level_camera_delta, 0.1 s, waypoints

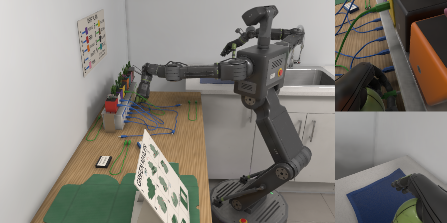R 417 565 2190, -36 90 -22, -52 0 86, 96, tips 15 -12 123, 21 106 124, 4 106 125, -13 107 122, -28 104 102. L -200 744 1771, -40 90 17, -6 -21 98, 1, tips 16 -35 106, 19 -56 108, 7 -45 63, -10 -43 56, -22 -42 51. Base. Camera 764, 0 41 91, 100 1 0

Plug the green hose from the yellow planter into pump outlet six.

R499500500501499500500t500500500i500500500 L496500500499502500499t504479487i505520486m500501501r500500500l500500500 B500500500
